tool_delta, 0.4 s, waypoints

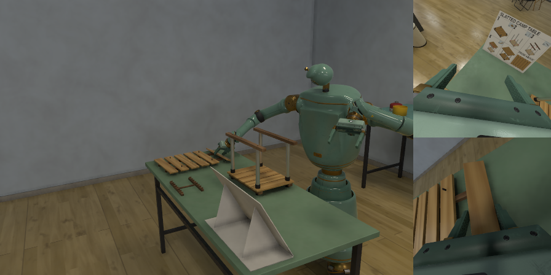R 59 800 2366, -52 71 47, 84 33 44, 58. L 581 468 1459, -53 62 -59, -74 1 67, 110. Base. Camera 828, -1 28 96, 100 4 0

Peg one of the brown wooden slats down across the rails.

R556427387522497460489 L500501500 B500500500
